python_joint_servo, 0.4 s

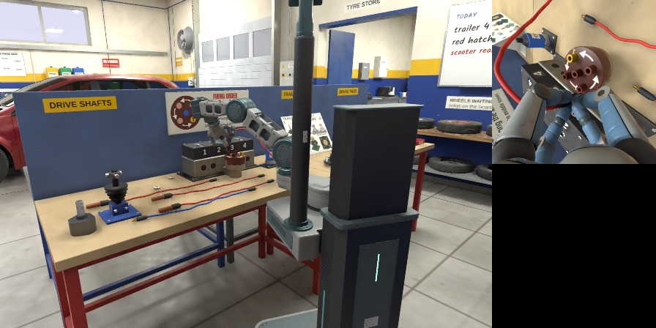R joints -27 -16 49 51 73 47 -118, 722 224 187, 49 -43 -76, 10 89 -44, 6, tips 0 -17 155, 8 0 151, 0 8 151, -18 0 156. Torso joints 515. Base. Camera -838 534 500, 93 -25 -26, -26 -96 -1
arm.servo_j([-0.464, -0.287, 0.859, 0.884, 1.271, 0.824, -2.054])
arm.gripper.move(0.006)
arm.move_thumb(0.000, -0.017, 0.155)
arm.move_index(0.008, 0.000, 0.151)
arm.move_middle(0.000, 0.008, 0.151)
arm.move_ring(-0.018, 0.000, 0.156)
torso.move(0.515)
base.move(0.000, 0.000, 0.000)

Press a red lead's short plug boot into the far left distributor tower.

arm.servo_j([-0.499, -0.245, 0.866, 0.931, 1.253, 0.751, -2.043])
arm.gripper.move(0.000)
arm.move_thumb(0.000, 0.015, 0.132)
arm.move_index(-0.027, 0.000, 0.119)
arm.move_middle(0.000, -0.027, 0.119)
arm.move_ring(0.027, 0.000, 0.115)
torso.move(0.516)
